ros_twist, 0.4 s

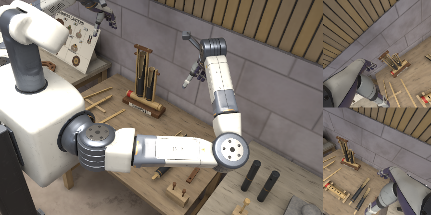R 554 -211 528, -17 30 -94, 98 10 -15, 96, tips 15 -12 123, 21 106 124, 4 106 125, -13 107 122, -28 104 102. L 562 260 557, 0 0 -100, -100 0 0, 96, tips 15 12 123, 21 -106 124, 4 -106 125, -13 -107 122, -28 -104 102. Base. Camera -249 -607 1133, 64 41 -65, 61 -79 10

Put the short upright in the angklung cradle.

right_twist: {linear: {x: -0.042, y: 0.206, z: -0.090}, angular: {x: 1.18, y: 0.76, z: -0.12}}
right_gripper: {position: 0.096}
right_thumb: {thumb_x: 0.000, thumb_y: 0.000, thumb_z: 0.000}
right_index: {index_x: 0.000, index_y: 0.000, index_z: 0.000}
right_middle: {middle_x: 0.000, middle_y: 0.000, middle_z: 0.000}
right_ring: {ring_x: 0.000, ring_y: 0.000, ring_z: 0.000}
right_little: {little_x: 0.000, little_y: 0.000, little_z: 0.000}
left_twist: {linear: {x: 0.000, y: 0.000, z: 0.000}, angular: {x: 0.00, y: 0.00, z: 0.00}}
left_gripper: {position: 0.096}
left_thumb: {thumb_x: 0.000, thumb_y: 0.000, thumb_z: 0.000}
left_index: {index_x: 0.000, index_y: 0.000, index_z: 0.000}
left_middle: {middle_x: 0.000, middle_y: 0.000, middle_z: 0.000}
left_ring: {ring_x: 0.000, ring_y: 0.000, ring_z: 0.000}
left_little: {little_x: 0.000, little_y: 0.000, little_z: 0.000}
cmd_vel: {linear: {x: 0.000, y: 0.000}, angular: {z: 0.000}}
